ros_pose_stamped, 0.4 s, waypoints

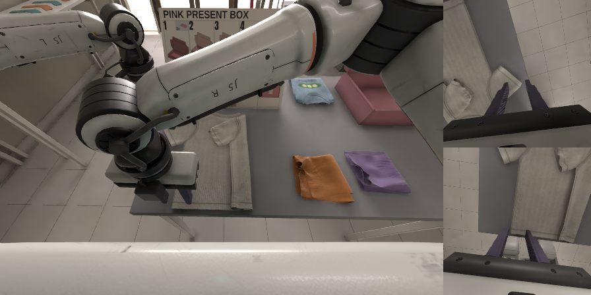R 261 106 843, 0 0 -100, -3 -100 0, 46. L 500 188 843, 0 0 -100, 16 99 0, 46. Base. Head 0 55. Camera 142 0 1218, 57 0 -82, 0 -100 0
right_pose: {position: {x: 0.2609, y: 0.1057, z: 0.8429}, orientation: {x: -1.000, y: 0.017, z: 0.001, w: 0.001}}
right_gripper: {position: 0.0460}
left_pose: {position: {x: 0.4996, y: 0.1878, z: 0.8433}, orientation: {x: -0.082, y: -0.997, z: -0.002, w: 0.002}}
left_gripper: {position: 0.0458}
base: {forward: 0.0000, left: 0.0000, turn_left: 0.000}
head: {pan: -0.001, tilt: 0.960}

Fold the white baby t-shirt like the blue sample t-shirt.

right_pose: {position: {x: 0.2610, y: 0.1071, z: 0.8140}, orientation: {x: -1.000, y: 0.013, z: 0.001, w: -0.020}}
left_pose: {position: {x: 0.5037, y: 0.1841, z: 0.8139}, orientation: {x: -0.085, y: -0.996, z: 0.022, w: 0.002}}
